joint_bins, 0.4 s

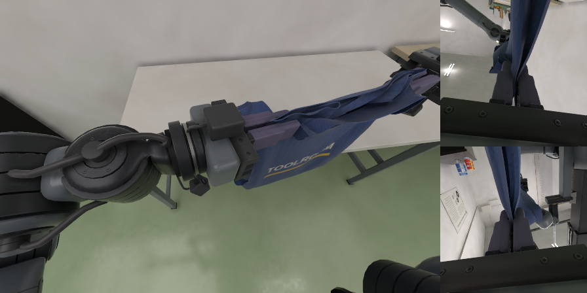R joints 102 107 -74 109 -19 87 98, 310 -387 1156, 4 100 -9, -100 4 0, 8. L joints 77 17 -43 124 -50 -4 102, 318 -164 1157, -4 -100 -9, 100 -4 0, 10. Torso joints 197. Base. Head -23 57. Camera 224 -27 1317, 50 -21 -84, -39 -92 0

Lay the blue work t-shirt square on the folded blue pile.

113 134 123 133 132 128 111 14 113 132 122 135 133 124 116 15 128 128 128 128 128 128
